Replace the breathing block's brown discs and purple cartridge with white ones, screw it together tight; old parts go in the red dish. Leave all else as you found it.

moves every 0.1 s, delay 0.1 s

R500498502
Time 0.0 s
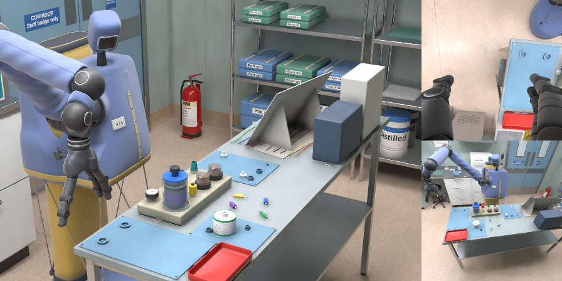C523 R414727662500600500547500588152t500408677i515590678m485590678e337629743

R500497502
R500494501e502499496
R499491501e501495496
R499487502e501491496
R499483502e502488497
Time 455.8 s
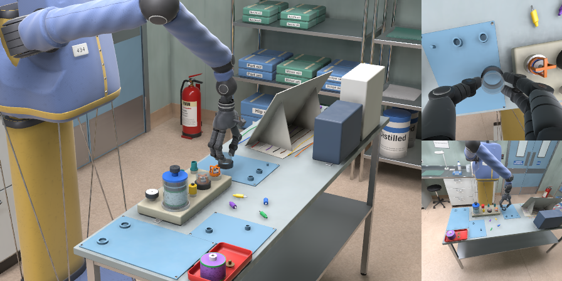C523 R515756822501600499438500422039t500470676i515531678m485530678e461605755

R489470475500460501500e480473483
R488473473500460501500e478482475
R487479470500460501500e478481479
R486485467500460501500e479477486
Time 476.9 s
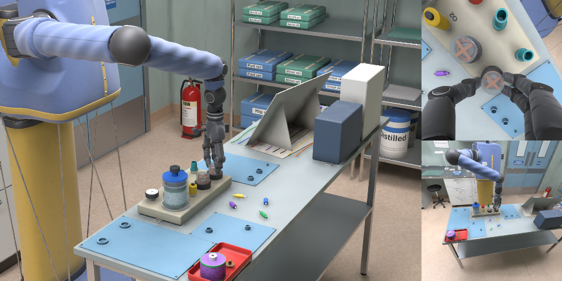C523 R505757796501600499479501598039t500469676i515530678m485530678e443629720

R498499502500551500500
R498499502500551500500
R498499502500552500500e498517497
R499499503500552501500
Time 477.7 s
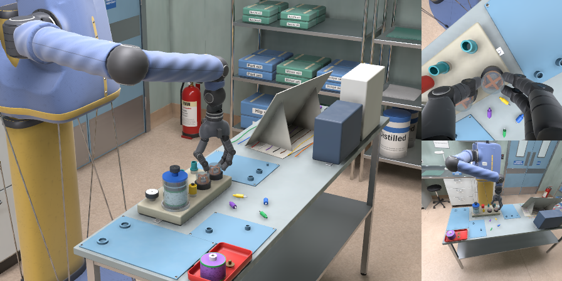C523 R504757797500600499595500530039t500469676i515530678m485530678e441641716

R500499503500537500500e500507499
R500499502500517500500
hold
hold
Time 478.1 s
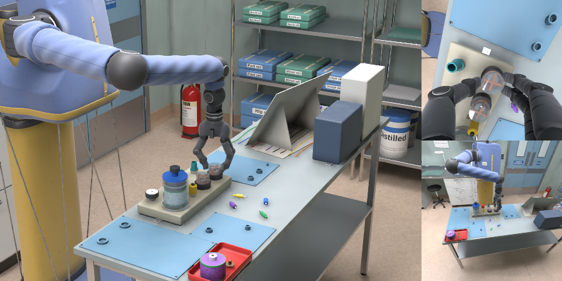C523 R504757797500600499598499479039t500469676i515530678m485530678e441645716

R500499502500498500500t500514496i500489497m500488497
R500499502500497500500t500503499i500497499m500497499
R500499502500497500500t500499500i500501500m500501500e502484502
R499499502500494500500t500498500i500502500m500502500e503480504
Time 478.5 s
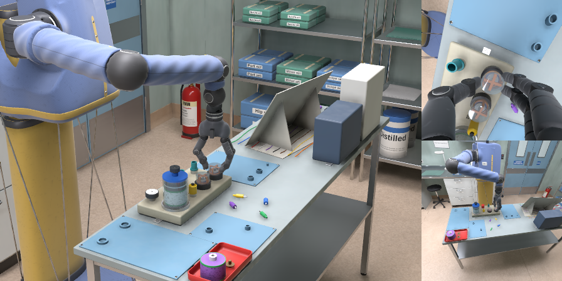C523 R504757797500600499598499481040t500468676i515530678m485530678e440644716

R499498502500478500500t500497500i500503500m500504500
R500499501500460500500t500497500i500504500e502487503
R500499500500450500500i500503500m500503500
R500498501500449500500t500498500
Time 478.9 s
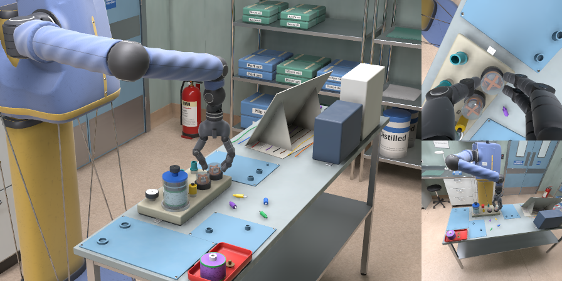C523 R504757797500600499599500511046t500465676i515534678m485534678e442637717

R499499501500449500500e502487504
R500498501500449500500
R500498500500449500500
R500498501500449500500e501486503
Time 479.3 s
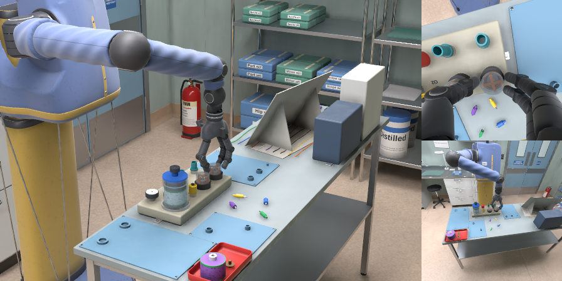C523 R505757797500600499566500575050t500463676i515535678m485536678e443630719

R500499501500450500500
R500498501500452500500
R500499502500454500500
R500499501500454500500
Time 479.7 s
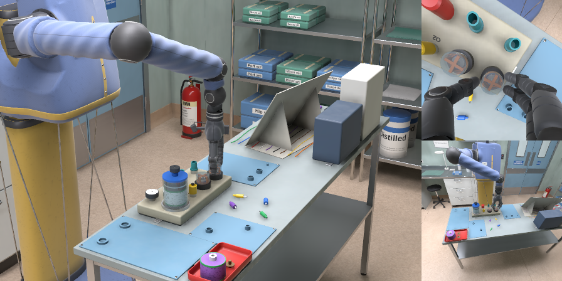C523 R505757797500600499500501600050t500463676i515535678m485536678e444625721

R500499501500452500500
R500499502500450500500
R500499502500449500500
R501498502500449500500e504485509
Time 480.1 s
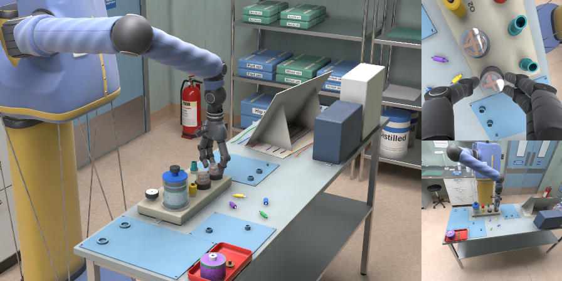C523 R505757797500600499437501577050t500463676i515535678m485536678e445620724

R500498502500449500500
R500498502500449500500
R499499501500449500500e503484509
R500499502501449500500
